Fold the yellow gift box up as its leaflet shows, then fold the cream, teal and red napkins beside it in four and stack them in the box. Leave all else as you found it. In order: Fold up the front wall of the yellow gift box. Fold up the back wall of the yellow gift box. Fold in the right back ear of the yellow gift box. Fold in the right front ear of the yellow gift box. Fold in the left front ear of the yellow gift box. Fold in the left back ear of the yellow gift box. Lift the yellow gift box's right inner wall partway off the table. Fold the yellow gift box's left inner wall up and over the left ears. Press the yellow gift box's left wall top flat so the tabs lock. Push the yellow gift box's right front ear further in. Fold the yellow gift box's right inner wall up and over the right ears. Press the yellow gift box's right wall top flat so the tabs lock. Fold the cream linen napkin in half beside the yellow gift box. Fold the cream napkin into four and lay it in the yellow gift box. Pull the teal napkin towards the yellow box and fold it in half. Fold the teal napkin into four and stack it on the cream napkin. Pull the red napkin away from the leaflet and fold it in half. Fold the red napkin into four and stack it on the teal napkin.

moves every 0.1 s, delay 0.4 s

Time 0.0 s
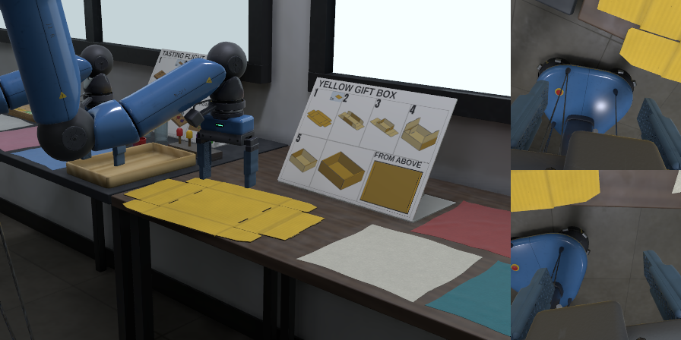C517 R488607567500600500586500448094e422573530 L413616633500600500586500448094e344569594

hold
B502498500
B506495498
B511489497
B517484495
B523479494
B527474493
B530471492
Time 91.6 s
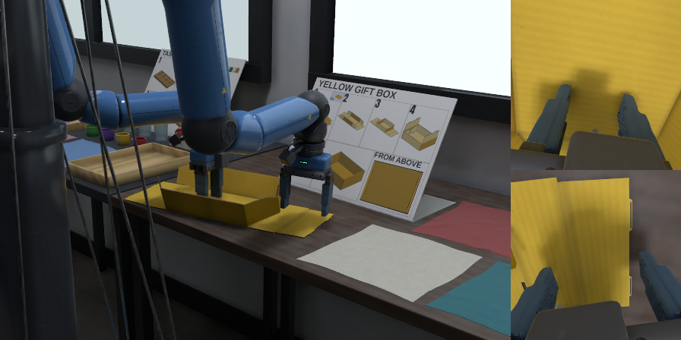C517 R530636605497600501591504458086e481574542 L475641636500600500450500413050e402573604

hold
hold
hold
R500499501
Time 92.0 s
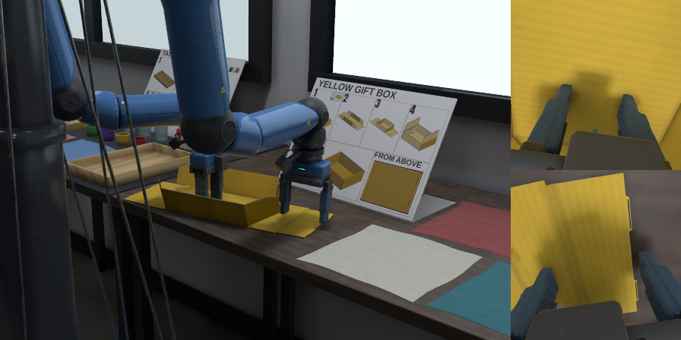C517 R530640605497600502587504450086e481574542 L475643636500600500450500413050e403573604

R501499501
hold
R501500501
hold
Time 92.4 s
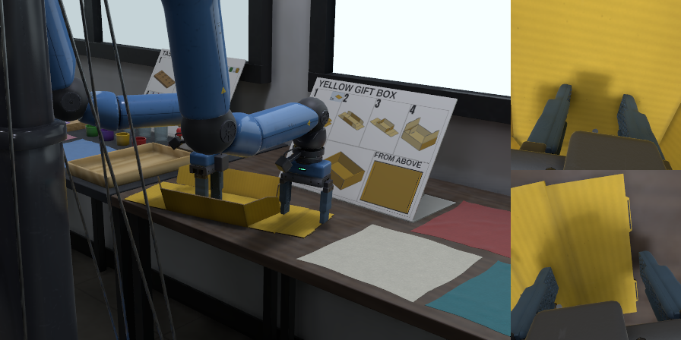C517 R530640605497600502587504450086e481574542 L475643636500600500450500413050e403573604

hold
R500505502
R500510503
R500510503
R501508502
hold
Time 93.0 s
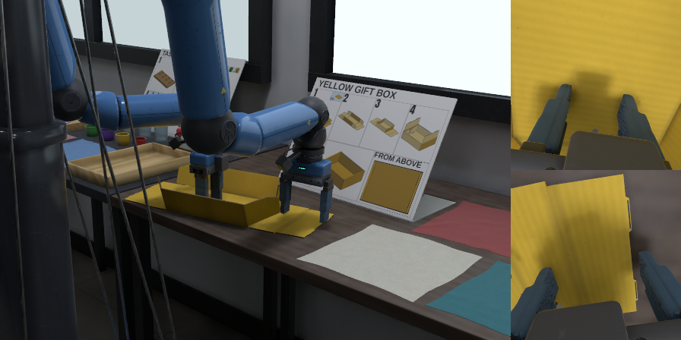C517 R530639605497600502587503450086e481574542 L475643636500600500450500413050e403573604

hold
R500501500500500500497
hold
hold
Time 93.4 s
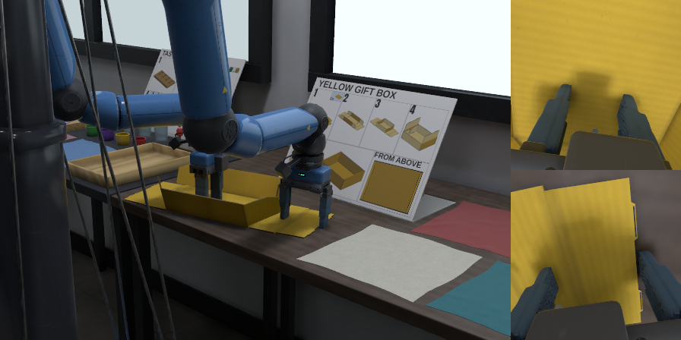C517 R530643606497600502587503450086e482574543 L475643636500600500450500413050e403573604

R501501501500500501496
hold
R501501501500500500497
hold
R500501501500500500497
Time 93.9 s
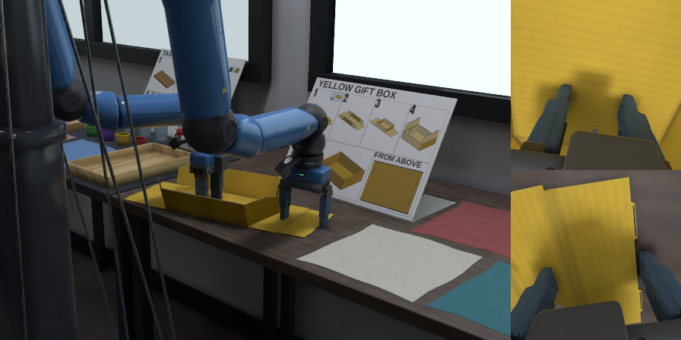C517 R530643606497600502587503450083e482574543 L475643636500600500450500413050e403573604

hold
hold
hold
hold
